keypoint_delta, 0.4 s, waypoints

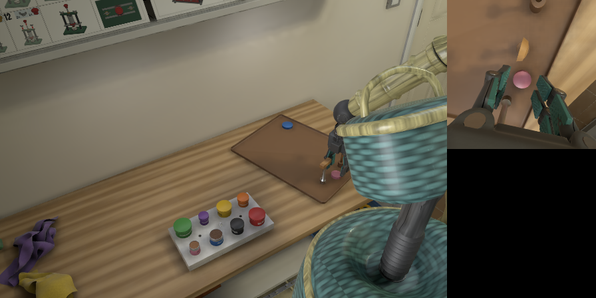R 357 896 981, 0 100 0, 71 0 -70, 50. Camera 949, -4 63 78, 100 7 0

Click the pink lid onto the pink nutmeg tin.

R501529501
